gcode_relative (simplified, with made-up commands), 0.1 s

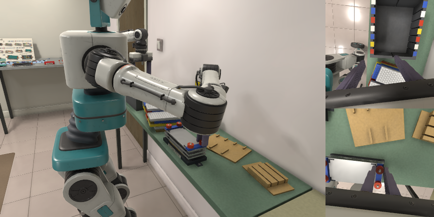R 392 -240 84, -1 0 -100, 9 -100 0, 24. L 301 335 176, 0 0 -100, 94 35 0, 91. Base. Camera 1 -863 500, 32 87 -37, 94 -33 2

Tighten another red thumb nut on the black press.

T1 G91 G1 X0.0 Y0.0 Z0.0 A0.0 B0.0 C-7.7 S13.8
